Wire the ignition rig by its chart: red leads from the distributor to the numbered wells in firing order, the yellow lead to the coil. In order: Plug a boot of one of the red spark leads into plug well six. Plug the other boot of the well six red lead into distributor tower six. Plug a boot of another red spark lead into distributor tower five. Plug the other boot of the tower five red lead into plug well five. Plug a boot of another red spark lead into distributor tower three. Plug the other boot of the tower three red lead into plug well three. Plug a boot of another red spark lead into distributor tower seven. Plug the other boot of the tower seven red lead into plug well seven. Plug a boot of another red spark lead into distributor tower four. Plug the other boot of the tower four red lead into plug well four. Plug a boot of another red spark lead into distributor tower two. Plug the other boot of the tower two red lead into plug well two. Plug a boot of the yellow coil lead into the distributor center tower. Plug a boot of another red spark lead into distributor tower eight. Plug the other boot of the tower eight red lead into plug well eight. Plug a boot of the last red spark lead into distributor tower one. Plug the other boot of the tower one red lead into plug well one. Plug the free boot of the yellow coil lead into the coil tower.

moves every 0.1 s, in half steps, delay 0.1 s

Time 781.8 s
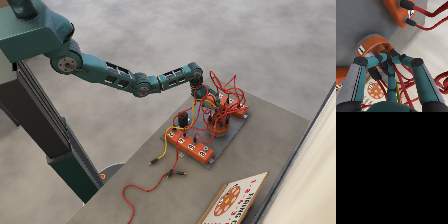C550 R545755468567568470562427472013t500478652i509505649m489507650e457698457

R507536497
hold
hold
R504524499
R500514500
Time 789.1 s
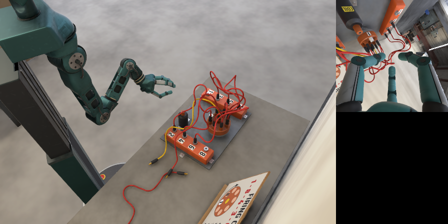C550 R487729482591539512527419552036t500474652i522513653m478513653e404722440

R454490442453460503500
R460494444449464503500
R469496447445472502500
R477498451441478499500
R482500454439480501500
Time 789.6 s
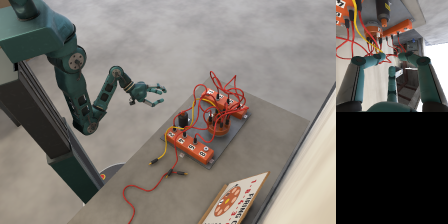C550 R476727468584550521506453588036t500474652i522513653m478513653e393721426

R486502455438482505500
R488502455441482511500
R490504455441484520500
R490506453444486526500
R491508451447488533500
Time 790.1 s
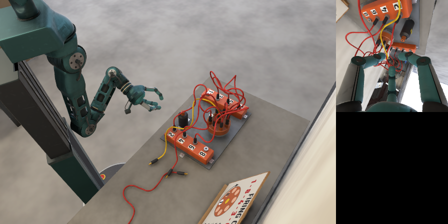C550 R472728455576565504491505599036t500474652i522513653m478513653e391721423

R489510441452492540500
R489514431461500546500
R487520416477510547500
R489530406488520544500
R502538405488530541500
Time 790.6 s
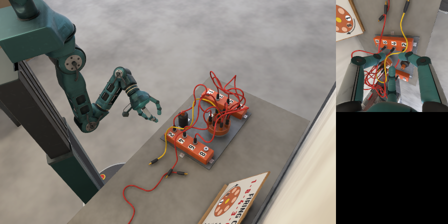C550 R468733436546587480482531593036t500474652i522513653m478513653e393722429

R515546409484538534500
R534556417484542530500
R549562424489544526500
R562568428496544522500
R567572433499542518500
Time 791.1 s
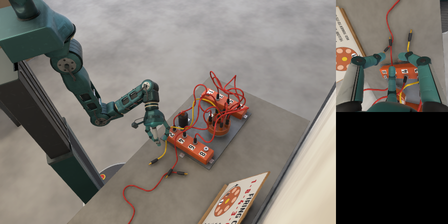C550 R475747413508592462505538592036t500474652i522513653m478513653e407722438

R557574448499536514500
R538572462500528510500
R517568477499516504500
R503558486
R497540495
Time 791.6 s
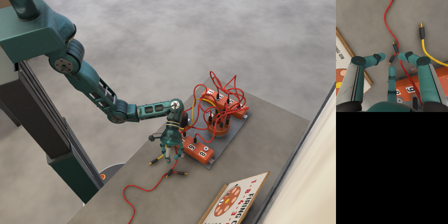C550 R484766402489592462524539589036t500474652i522513653m478513653e429718437

R498520498
R500508500
hold
hold
R500500500
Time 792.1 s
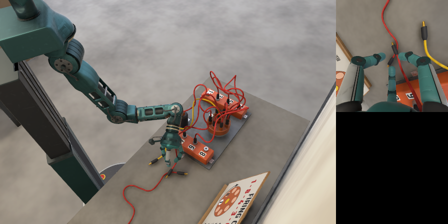C550 R484770401490592462524539589036t500474652i522513653m478513653e428718437

hold
hold
R497516493500504500500t500501500i498499499m503498499
R496532487500510500500t500507498i491495496m510494496
R495542483500512500500t500501500i497499499m503498499
R497540483500512500500t500507497i491495496m509495496
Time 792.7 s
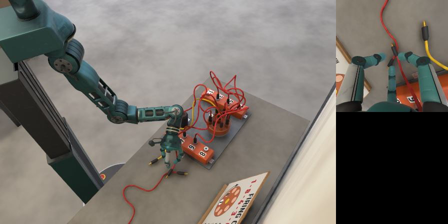C550 R483773400488592462527539588030t500476652i520512651m481511652e429718437

R497534485500510500500t500498501i503502502m496502502
R498526489500508498500
R497518493
R498510498500502500500t500499501m497502501
R498504498
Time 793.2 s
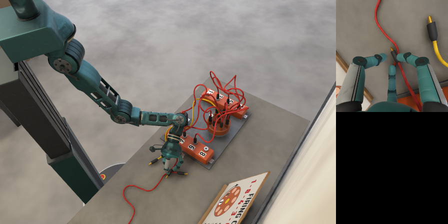C550 R483781396486592463534539586029t500476652i519511652m481511652e433716435

R500502500
hold
hold
hold
R496514497502502498500
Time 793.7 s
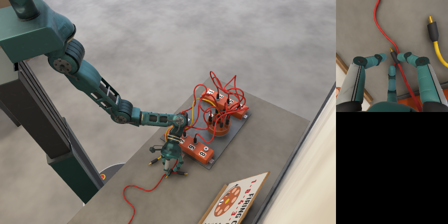C550 R482782396486592463534539585031t500476653i520512652m479512653e434716435

R493528493505502497500
R493528493504500499500
R497520495
hold
hold
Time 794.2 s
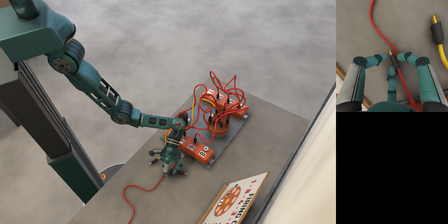C550 R481787395486593466535537586031t500476653i520512652m479512652e434716434

hold
hold
hold
Rt500512500i487493498m513493498
Ri481489490m519489490
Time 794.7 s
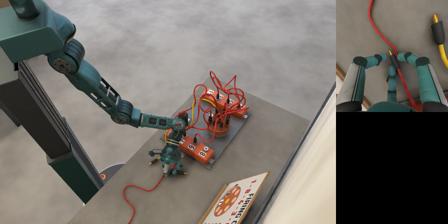C550 R481787395486593466535537586030t500476653i520512652m480512652e434716434

Ri481489489m519489489
Ri482489488m518489488
R500500500t500503499i482489488m518490488
Rt500504498
Rt500505498
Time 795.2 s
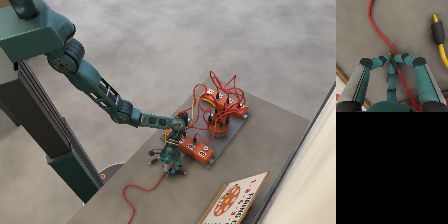C550 R481788395486593466535537586014t500487653i514508651m486508650e434716434

Rt500506497
hold
hold
R500498500
R500496500
R500492500
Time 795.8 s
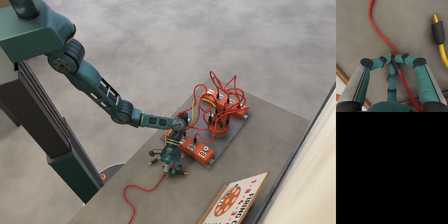C550 R481787395486593466535537586013t500488652i514508651m487508650e434716434

R500488500
R500482500
R498478500
R498480500
R500484500
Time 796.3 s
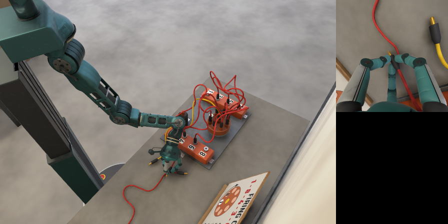C550 R481783395486593466535537586013t500488652i514508651m487508650e433716434

R502490500
R500496500
hold
hold
R502492500503506494500
R504482499506512489500
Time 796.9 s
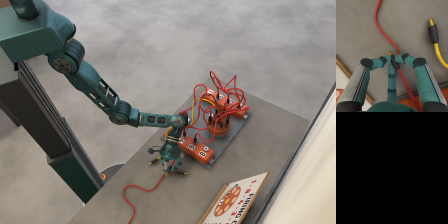C550 R481782395486593466535537586013t500488652i514508651m487508650e432717434

R505474497511516484500
R507468497514518480500
R511460498519520473500
R516454499524520470500
R527448499531518467500
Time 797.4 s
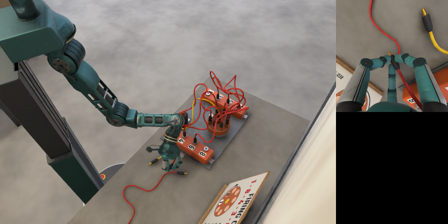C550 R483774395498597477552520583013t500488652i514508651m487508650e429718432

R535446498535514466500
R547448501537508466500
R556452504539500467500
R567464511538492469500
R572480516536484470500
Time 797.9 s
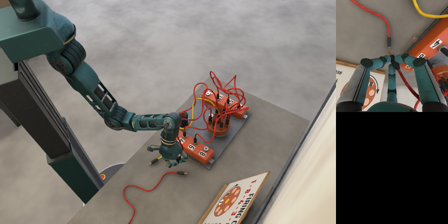C550 R495761396526596508560478577013t500488652i514508651m487508650e429717427

R574494526534480472500
R575502534531478473500
R573508544527480477500
R568510547520482481500
R558514548511484486500
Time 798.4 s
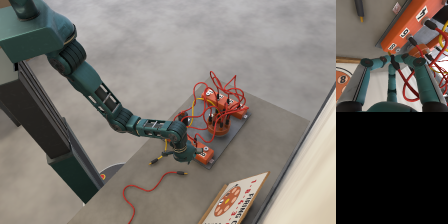C550 R515759405544580540537443573013t500488652i514508651m487508650e436713421

R546516545506486491500
R533514539501488492500
R525512531501492494500
R515508519500494498500
R508504512
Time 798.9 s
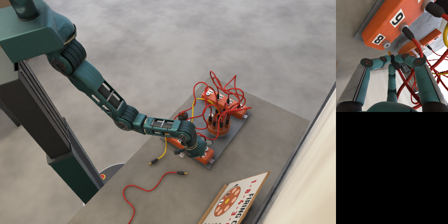C550 R526762416545574551523436573013t500488652i514508651m487508650e442711422

R503502505
R502502502498500498500
hold
R500500502500500500500
R500498500
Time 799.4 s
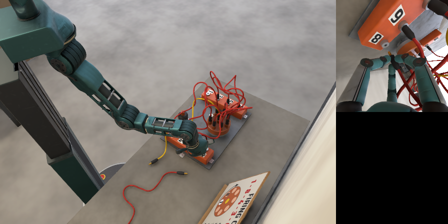C550 R527763417545573551521436574013t500488652i514508651m487508650e443710422

hold
hold
R500514502498500502500
R500528502497500504500
R500526502
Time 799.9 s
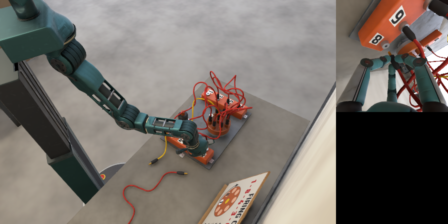C550 R527765417544574551522437574013t500488652i514508651m487508650e443710422

R502514502500502502500
R500510502
R500510500
R500510500
R500508500
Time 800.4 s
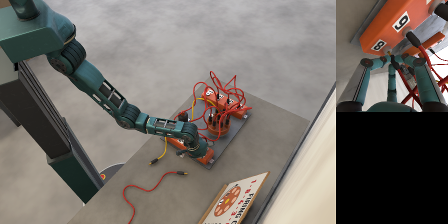C550 R527769418544575550523437574013t500488652i514508651m487508650e444710422

R500510500
R500510500
R500510500
R500510500
R500510502
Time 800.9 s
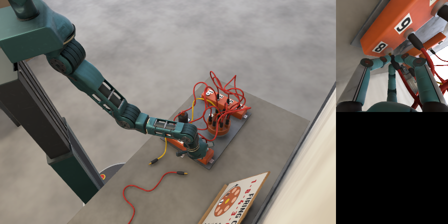C550 R527770417544575550523437574013t500488652i514508651m487508650e444710422

hold
hold
hold
Rt500500501i490494495m509495495
Rt500501500i499500500m501500500
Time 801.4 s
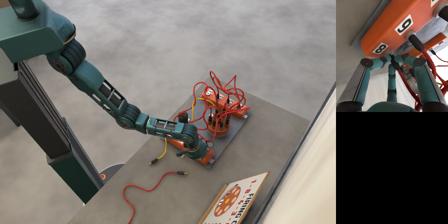C550 R527771418544575550523437574013t500488652i514508651m487508650e444710422

Rt500499500i501500500m499500500
Rt500498499i501501500m499500500
Rt500497499i501501499m499501499
Rt500497500i502501500m498501500
Ri502501500
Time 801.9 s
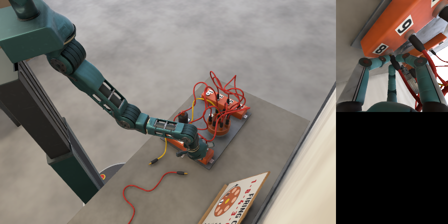C550 R527771418544575550523437574018t500485652i516509651m484509650e444710422

hold
R500496500501504504500i499500500m501500500
R500490500506512509500t500498501i498499500m502499500
R500486502510520514500t500496500
R500484502511522516500t500495500i500500501m500500501
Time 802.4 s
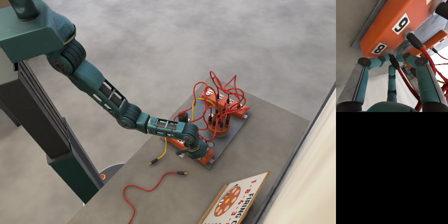C550 R527770418543575550530436571020t500484653i517510651m484509650e445709422

R498484502511522516500
R498484502511522516500
R498488502508516512500m499501501
R500494500503508507500i501500500
Rm499501501
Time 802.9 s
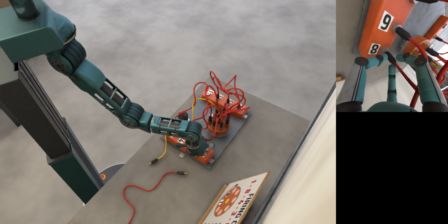C550 R527767418542577548550436558024t500479652i517510652m483510651e448707421

Ri501501501
hold
Ri485491494m515491494
Ri481489489m519489489
Ri481489488m518489488
Ri482490487m518490487
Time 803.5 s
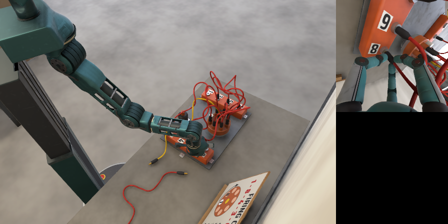C550 R527766418542577548550436558015t500479652i511507650m489506650e449706421

hold
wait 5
R500504502
R502508502
R501516504
R501522504
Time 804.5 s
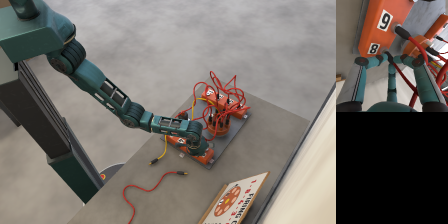C550 R527767418542577548550436558014t500479652i511506649m490506649e449706421

R501528506
R499532506
R499528504
R498522502
R496512501
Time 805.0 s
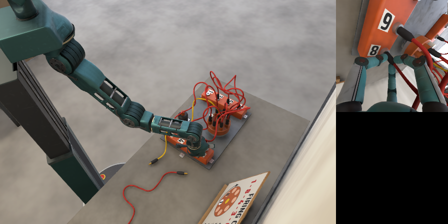C550 R528769419543576548549435558014t500479652i511507648m490506648e450705421

R494502499
R494498499
R494494497
hold
hold
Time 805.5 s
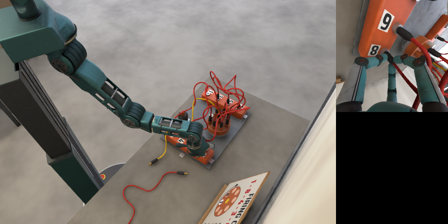C550 R528768419542577548550436558014t500479652i511506649m490506648e449706421

hold
hold
Rt500498500i511506504m488507504
Ri513507505m486508505
Ri514508504m485509505
Ri510506503m494504502
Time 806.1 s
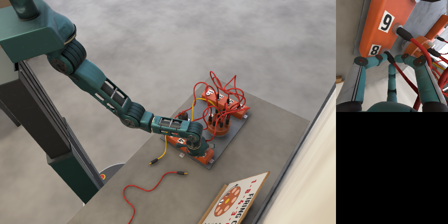C550 R527768418542577548550436558024t500478652i517510652m483510651e449706421

Rm501499500
hold
Ri501500500m503498499
Ri499499499
Ri498499499
R493488493502500500500i497498499
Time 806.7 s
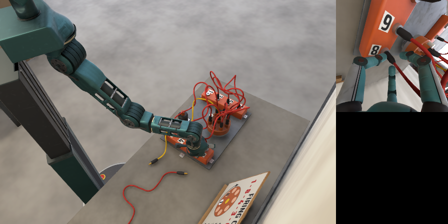C550 R527768418542577548550436558034t500477652i525514654m479512653e449706421

R481468480
R465450461i498499499
R448442443i498499499
R435452435504504501500
R429474436508510501500
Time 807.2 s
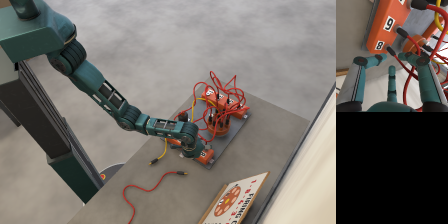C550 R520759411542577548550436558031t500477652i522513653m480512653e444709418

R438496450516522501500i499499500
R460506472528540503500
R477512492536552505500
R482514499540554505500
R480516500539554507500
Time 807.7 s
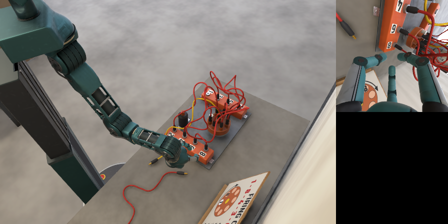C550 R508756400554568549564429530030t500477652i520512652m480512653e434713414

R480516500539554507500
R480516500539554509500
R480516500539554509500
R482514501539554509500
R482514501539554509500
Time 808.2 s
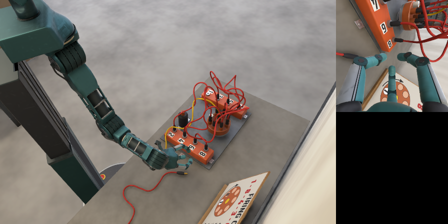C550 R503760400572557539569434470030t500477652i520512652m480512653e424717416

R482514501541554510500
R482512501541552510500
R484510501541552510500
R484510499543552510500
R484510499543550510500
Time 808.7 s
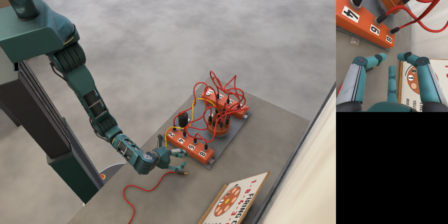C550 R499763400582553521546460421030t500477652i520512652m480512653e415720422

R484508499543550510500
R484508499545550510500
R482508497545550510500
R483508495545548510500
R483508495545546510500
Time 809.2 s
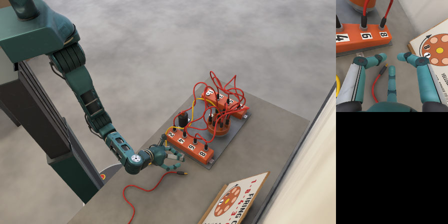C550 R494766399582557505506500400030t500477652i520512652m480512653e407722429

R482506497547546511500
R481506494547548511500
R481508494547546511500
R481508494549546511500
R481508492549546511500
